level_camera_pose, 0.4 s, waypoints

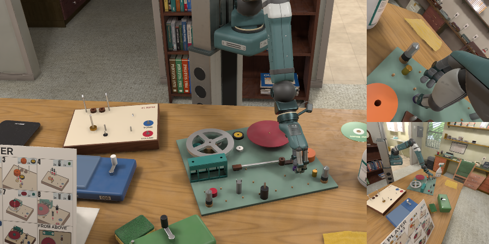R 299 887 1009, 2 99 -17, 10 -17 -98, 24, tips 15 28 124, 24 66 126, 6 66 125. Base. Camera 924, -4 57 82, 100 6 0
R575722502502599483510483402024t500500500i500500500m500500500 B500500500

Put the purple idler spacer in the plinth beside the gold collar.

R573722499502599483508483402024t500499501
